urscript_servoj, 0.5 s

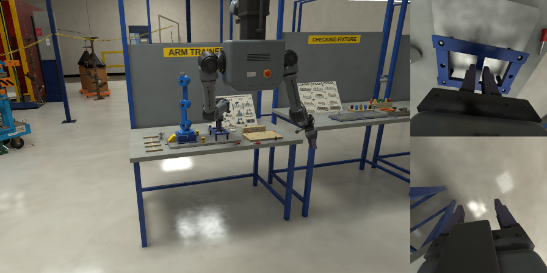R joints -18 6 38 86 19 -86 52, 134 -574 739, -32 -13 -94, -91 33 26, 71. L joints 15 -4 -37 81 52 -98 75, 451 52 842, 0 -1 -100, -100 0 0, 19. Torso joints 526. Base. Camera -1518 684 1456, 92 -24 -31, -26 -97 -2
servoj([-0.3125, 0.1103, 0.6684, 1.5046, 0.3368, -1.5037, 0.9052]) # right
rq_move(62) # right
servoj([0.2545, -0.0694, -0.6472, 1.4086, 0.9049, -1.7029, 1.3099]) # left
rq_move(204) # left
set_torso([0.526])
set_base([0.000, 0.000, 0.0000])

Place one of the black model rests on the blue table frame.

servoj([-0.3386, 0.0944, 0.4857, 1.7664, 0.3205, -1.6623, 0.8900]) # right
rq_move(147) # right
servoj([0.1543, 0.1547, -0.6538, 1.7568, 0.9147, -1.8384, 1.1894]) # left
rq_move(173) # left
